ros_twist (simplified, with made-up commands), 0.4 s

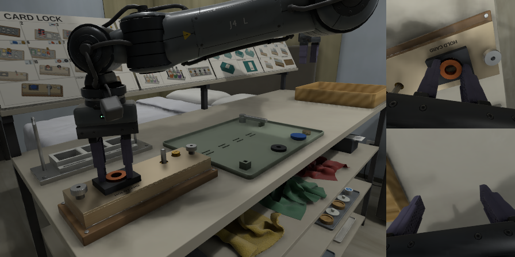R 428 -346 222, 0 0 -100, 0 100 0, 94. L 355 604 72, 0 -1 -100, 50 87 0, 35. Base. Camera -42 778 271, 70 -65 -29, -69 -73 -3

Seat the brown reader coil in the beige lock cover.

right_twist: {linear: {x: 0.000, y: 0.000, z: 0.000}, angular: {x: 0.00, y: 0.00, z: 0.00}}
right_gripper: {position: 0.094}
left_twist: {linear: {x: 0.000, y: 0.000, z: -0.002}, angular: {x: 0.00, y: 0.00, z: 0.00}}
left_gripper: {position: 0.050}
cmd_vel: {linear: {x: 0.000, y: 0.000}, angular: {z: 0.000}}
